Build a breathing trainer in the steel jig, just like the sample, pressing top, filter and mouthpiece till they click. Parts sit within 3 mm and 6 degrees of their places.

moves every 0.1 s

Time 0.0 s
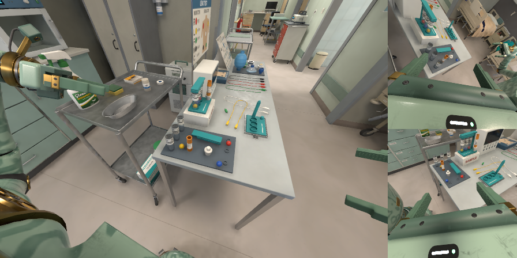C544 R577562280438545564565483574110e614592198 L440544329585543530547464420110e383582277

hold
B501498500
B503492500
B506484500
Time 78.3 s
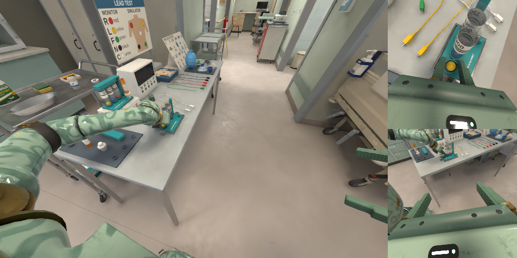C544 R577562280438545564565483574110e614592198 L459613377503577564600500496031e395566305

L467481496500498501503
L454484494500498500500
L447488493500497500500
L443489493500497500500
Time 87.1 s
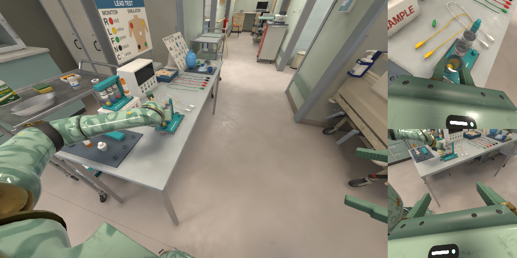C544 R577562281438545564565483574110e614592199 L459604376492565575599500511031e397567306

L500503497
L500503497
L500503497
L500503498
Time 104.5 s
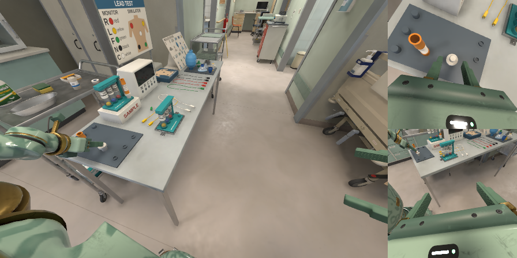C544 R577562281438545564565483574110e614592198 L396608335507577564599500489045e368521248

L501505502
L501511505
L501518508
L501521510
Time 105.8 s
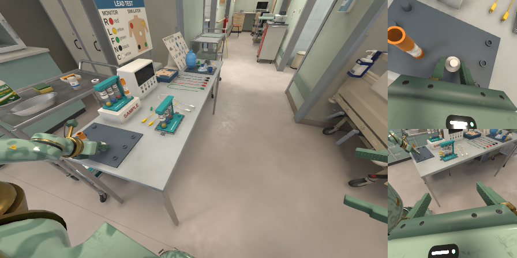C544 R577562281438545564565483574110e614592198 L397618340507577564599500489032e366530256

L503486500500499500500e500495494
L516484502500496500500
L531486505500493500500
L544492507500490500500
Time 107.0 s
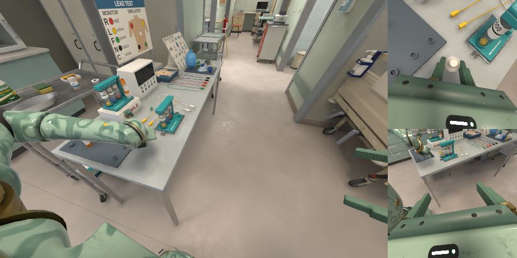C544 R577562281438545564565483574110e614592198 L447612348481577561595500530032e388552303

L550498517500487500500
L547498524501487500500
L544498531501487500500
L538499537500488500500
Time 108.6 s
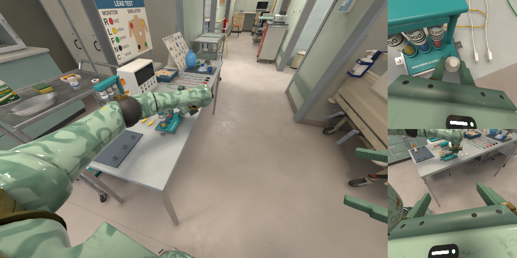C544 R577562281438545564565483574110e614592198 L483611392456577546572500569032e448558325

L499500501
L494501506
L488503512
L485504515
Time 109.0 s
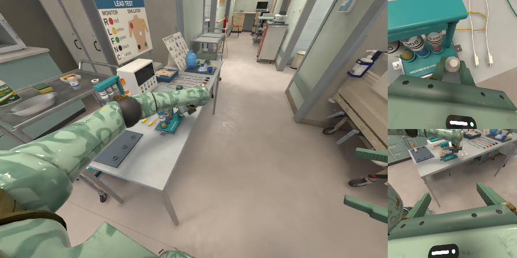C544 R577562281438545564565483574110e614592198 L479612396455577546572500569032e448558325

L486504514
L491503508
L497503502
L500503500
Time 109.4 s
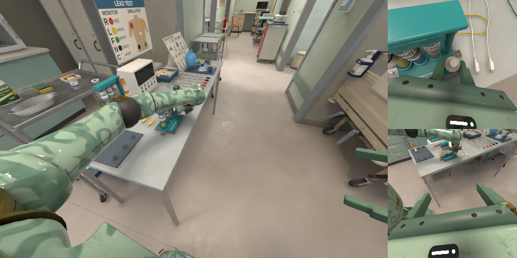C544 R577562281438545564565483574110e614592198 L476614399456577546572500569032e448559325

L500504500
hold
hold
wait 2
L500501499
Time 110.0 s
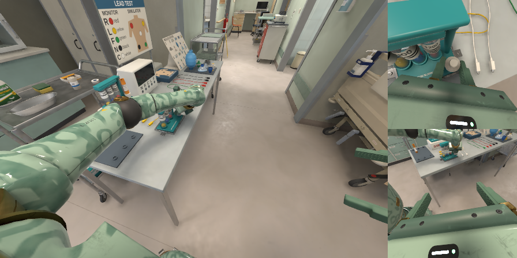C544 R577562281438545564565483574110e614592198 L476615399456577546572500569032e448559325

L500504499
L500506499
L500505500
L500505500
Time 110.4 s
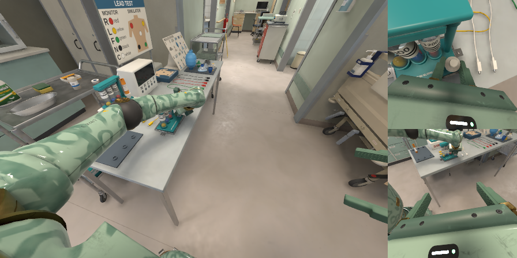C544 R577562281438545564565483574110e614592198 L476617399456577546572500569032e449560324

L500506499
L499506499
L499508499
L499510499
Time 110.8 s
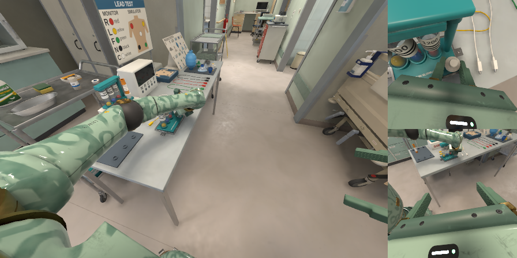C544 R577562281438545564565483574110e614593199 L476618399455576547572499569032e449561325

L499512500
L500514500
L500516499499501499500
L500502502500500500500
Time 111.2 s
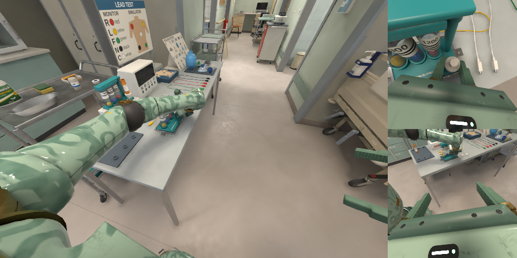C544 R577562281438545565565483574110e614593199 L476618400455575548572499569032e450562325

L500502500498500499500
L500502500
hold
hold
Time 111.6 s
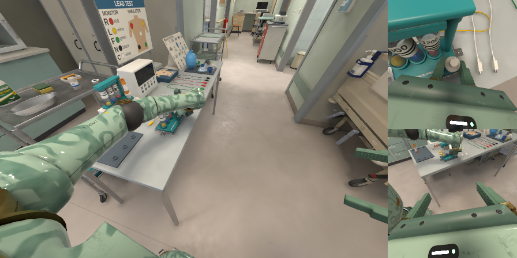C544 R577562281438545564565483574110e614592199 L476618399455576547572500569032e450561325

hold
L500500500500500500500
hold
hold
hold
R500500500
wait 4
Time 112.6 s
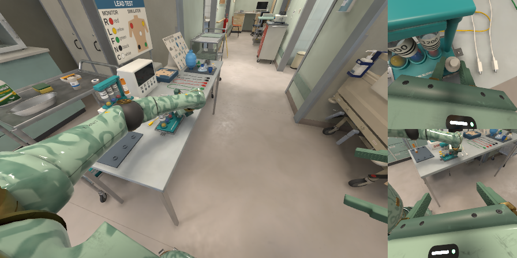C544 R577562281438545564565483574110e614593198 L476618399455576547572500569032e449561324

L500500500500500500510
L500500500500500500509
hold
hold
L500497499
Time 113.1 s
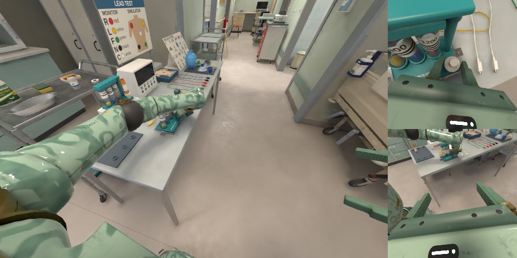C544 R577562281438545564565483574110e614592198 L476618399455576547572500569041e449561324

L500492498499501499500
L501482497
L502467496
L504455495
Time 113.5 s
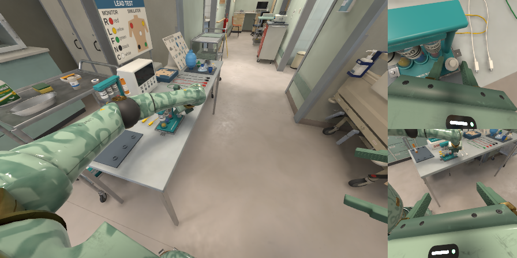C544 R577562281438545564565483574110e614592198 L477611398456576547573499569041e447558325

L504447495
L501446492499499500500
L492448488e483475503
L480457482499499500500
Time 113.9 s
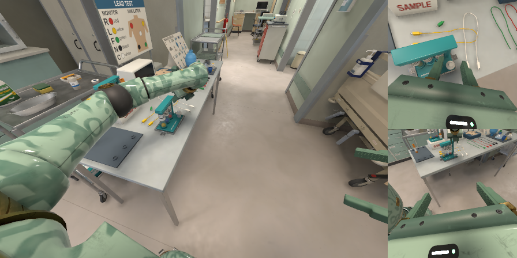C544 R577562281438545564565483574110e614593198 L477589395456577547573499569041e442549327

L465474476498500499500
L455491473497500498500
L450504472
L450510472497499499500
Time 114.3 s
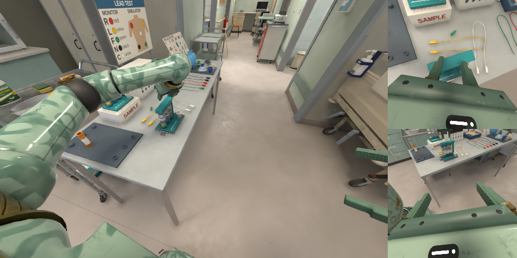C544 R577562281438545564565483574110e614592198 L461582384458578546573499568041e420546324

L450511472497499499500
L450511472497499498500
L449512471497499498500
L450511471497499498500
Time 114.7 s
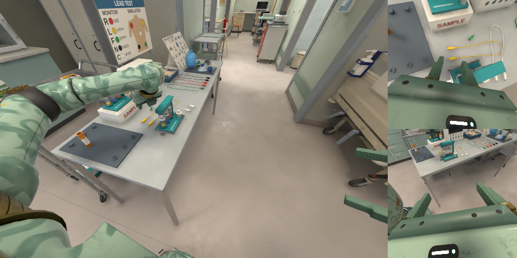C544 R577562281438545564565483574110e614592198 L440587372460581544573499569041e399547313

L450511471497499499500
L450511472497499499497
L449511472497499498500
L450511472498500498500
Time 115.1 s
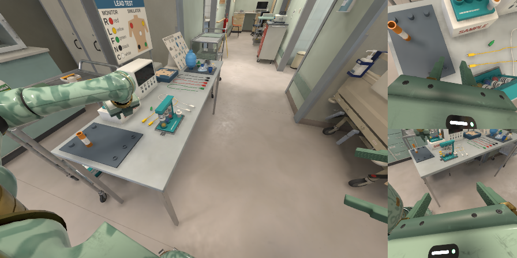C544 R577562281438545564565483574110e614592198 L419591361462583541572500569038e381545296

L450511472498500498500
L451510472497500498500
L451510472
L453510472498499499500
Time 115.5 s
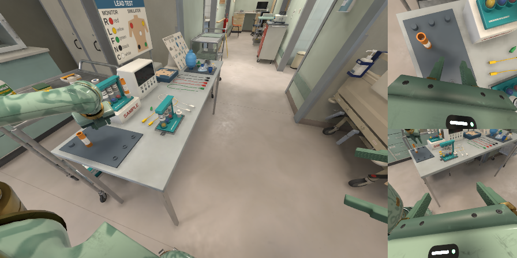C544 R577562281438545564565483574110e614592198 L399596349464585539572500569038e370538275

L455509474498499498500e487489454
L462508478498500498500
L473506484
L484504490499500500500
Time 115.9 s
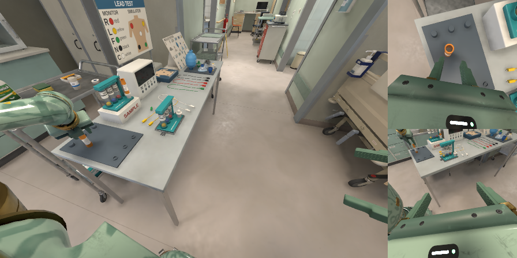C544 R577562281438545564565483574110e614593198 L383600340465586537572499569038e366534259

L493501496
L498500499
hold
hold
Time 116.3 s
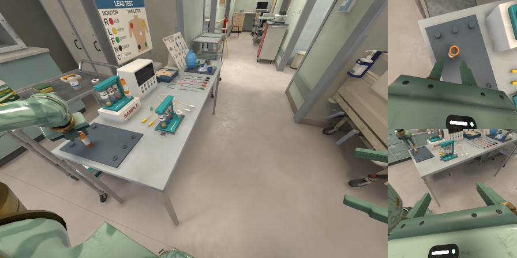C544 R577562281438545564565483574110e614593198 L381600339465586536572500569038e366534258

L497505503
L493513507
L489520512
L487523513
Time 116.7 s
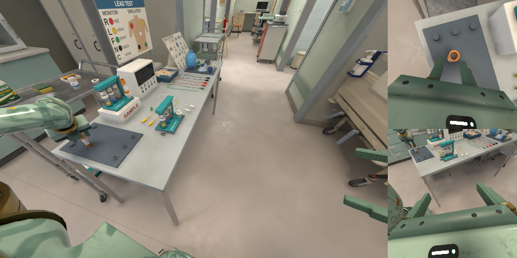C544 R577562281438545564565483574110e614593198 L378606342465587536572500569038e366535260

L488521512
L490516509500499500500
L495508505
L498502501
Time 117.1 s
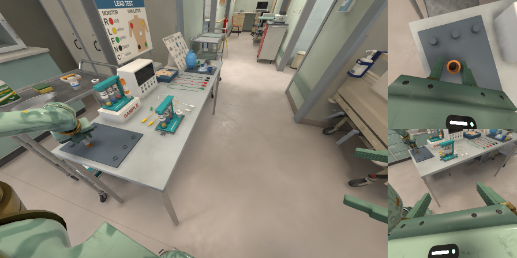C544 R577562281438545564565483574110e614593198 L375612346465587535571500570038e367536265

hold
hold
L500499500500500500462
L500498500
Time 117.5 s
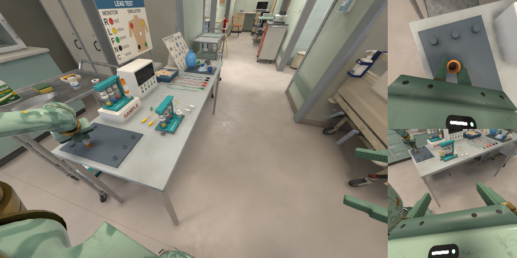C544 R577562281438545564565483574110e614593198 L374612346465587536571500570022e367536265

L500493500
L502486500
L512481500
L525479501500499500500
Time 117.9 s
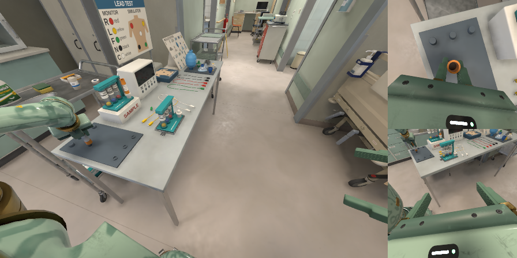C544 R577562281438545564565483574110e614593198 L378606346465587536571500570022e367535264

L539484503
L549491503500498500500
L554495503500498500500
L555495503500498500500
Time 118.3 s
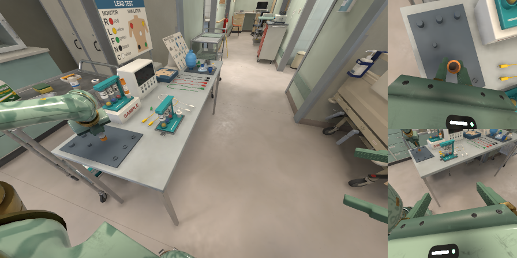C544 R577562281438545564565483574110e614593198 L398602347464587535569500572022e369538274

L555495503500498500500
L554495504500498500500
L554495503500498500500
L554494503500498500500e530512543
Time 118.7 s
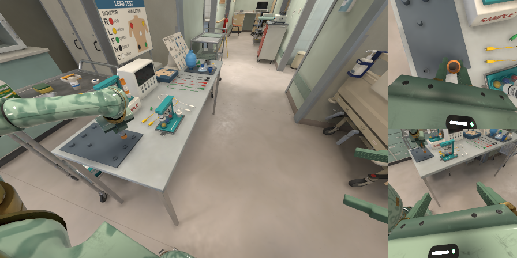C544 R577562281438545564565483574110e614592198 L421600348463587533567500574022e378545291

L555494503500498500500e535508543
L555494504501498500500e539505541
L554495505500498500500
L553495508500498500500
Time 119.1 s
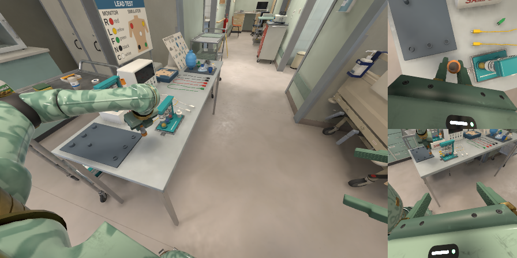C544 R577562281438545564565483574110e614593198 L444598351462587532565501576022e394548309

L552495514500498499500
L550494520501498499500
L545494527
L541494534501499500500
